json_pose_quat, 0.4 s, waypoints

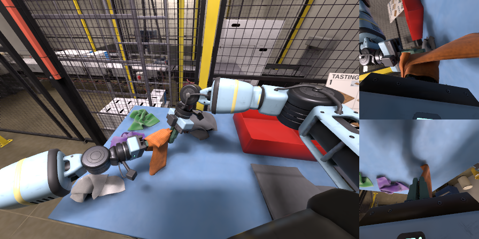R 528 -65 127, -14 44 -89, -95 -31 0, 4. L 516 -22 145, 31 -93 -20, 34 31 -89, 9. Base. Head -14 40. Camera 197 -21 517, 74 -19 -65, -25 -97 0
{"right": {"position": [0.528, -0.065, 0.127], "rotation": [0.139, -0.787, 0.571, 0.190], "gripper": 0.004}, "left": {"position": [0.516, -0.022, 0.145], "rotation": [0.233, 0.042, 0.774, -0.587], "gripper": 0.009}, "base": [0.000, 0.000, 0.000], "head": [-0.249, 0.702]}

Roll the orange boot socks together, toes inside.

{"right": {"position": [0.527, -0.065, 0.126], "rotation": [0.141, -0.787, 0.569, 0.192], "gripper": 0.000}, "left": {"position": [0.511, -0.010, 0.147], "rotation": [0.231, 0.046, 0.774, -0.588]}}
